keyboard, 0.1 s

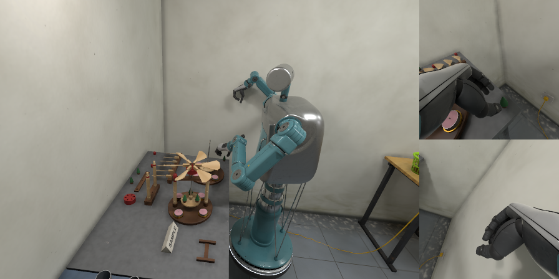R 248 459 1648, 0 100 0, -87 0 50, 6, tips 13 17 124, 20 36 109, 5 38 107. L 149 717 1249, 16 88 44, 94 0 -34, 33, tips 15 -23 124, 22 -71 126, 4 -71 125. Base. Camera 784, 3 44 90, 100 -7 0

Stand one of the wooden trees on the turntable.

L> d1 f6 w3
